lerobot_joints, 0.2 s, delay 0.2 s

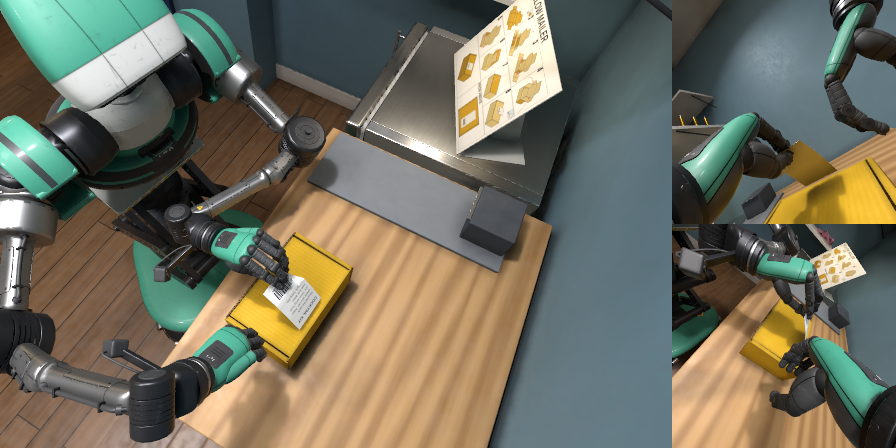R joints 89 48 -51 77 106 -99 -61, 556 -235 992, 4 -3 -100, -5 100 -4, 39, tips 15 20 124, 21 74 125, 4 74 125, -13 75 122, -28 77 109. L joints 82 5 -86 108 -30 -109 78, 536 -82 1019, 86 17 -48, -47 -7 -88, 0, tips 16 -43 123, 22 -51 126, 7 -53 126, -12 -46 119, -27 -48 109. Torso joints 175. Base. Camera 742 -258 1724, -24 42 -87, 80 59 6
{"right_j1.pos": 89.0, "right_j2.pos": 47.5, "right_j3.pos": -50.7, "right_j4.pos": 77.4, "right_j5.pos": 105.8, "right_j6.pos": -99.5, "right_j7.pos": -60.7, "right_grip.pos": 40, "right_thumb_x.pos": 15.1, "right_thumb_y.pos": 20.2, "right_thumb_z.pos": 124.2, "right_index_x.pos": 20.9, "right_index_y.pos": 73.6, "right_index_z.pos": 125.4, "right_middle_x.pos": 4.1, "right_middle_y.pos": 73.9, "right_middle_z.pos": 125.0, "right_ring_x.pos": -12.5, "right_ring_y.pos": 74.7, "right_ring_z.pos": 122.0, "right_little_x.pos": -27.8, "right_little_y.pos": 76.6, "right_little_z.pos": 109.3, "left_j1.pos": 82.5, "left_j2.pos": 5.4, "left_j3.pos": -86.3, "left_j4.pos": 107.8, "left_j5.pos": -30.1, "left_j6.pos": -109.1, "left_j7.pos": 77.8, "left_grip.pos": 0, "left_thumb_x.pos": 15.6, "left_thumb_y.pos": -43.0, "left_thumb_z.pos": 123.1, "left_index_x.pos": 21.9, "left_index_y.pos": -51.3, "left_index_z.pos": 125.9, "left_middle_x.pos": 6.9, "left_middle_y.pos": -52.7, "left_middle_z.pos": 125.5, "left_ring_x.pos": -11.8, "left_ring_y.pos": -46.2, "left_ring_z.pos": 119.3, "left_little_x.pos": -26.5, "left_little_y.pos": -47.6, "left_little_z.pos": 108.6, "t1.pos": 174.8, "forward.pos": 0.0, "left.pos": 0.0, "turn_left.pos": 0.0}

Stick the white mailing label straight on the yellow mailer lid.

{"right_j1.pos": 89.1, "right_j2.pos": 47.6, "right_j3.pos": -50.7, "right_j4.pos": 77.4, "right_j5.pos": 105.8, "right_j6.pos": -99.5, "right_j7.pos": -60.6, "right_grip.pos": 40, "right_thumb_x.pos": 15.2, "right_thumb_y.pos": 20.7, "right_thumb_z.pos": 124.3, "right_index_x.pos": 20.8, "right_index_y.pos": 73.8, "right_index_z.pos": 125.4, "right_middle_x.pos": 4.1, "right_middle_y.pos": 73.7, "right_middle_z.pos": 124.9, "right_ring_x.pos": -12.5, "right_ring_y.pos": 75.3, "right_ring_z.pos": 122.0, "right_little_x.pos": -27.7, "right_little_y.pos": 77.2, "right_little_z.pos": 109.3, "left_j1.pos": 75.8, "left_j2.pos": 5.0, "left_j3.pos": -86.7, "left_j4.pos": 108.9, "left_j5.pos": -37.2, "left_j6.pos": -109.3, "left_j7.pos": 76.2, "left_grip.pos": 0, "left_thumb_x.pos": 21.6, "left_thumb_y.pos": -73.0, "left_thumb_z.pos": 106.1, "left_index_x.pos": 18.5, "left_index_y.pos": -28.0, "left_index_z.pos": 114.0, "left_middle_x.pos": 4.9, "left_middle_y.pos": -38.1, "left_middle_z.pos": 116.9, "left_ring_x.pos": -11.7, "left_ring_y.pos": -46.0, "left_ring_z.pos": 119.2, "left_little_x.pos": -26.5, "left_little_y.pos": -47.5, "left_little_z.pos": 108.5, "t1.pos": 174.6, "forward.pos": 0.0, "left.pos": 0.0, "turn_left.pos": 0.0}
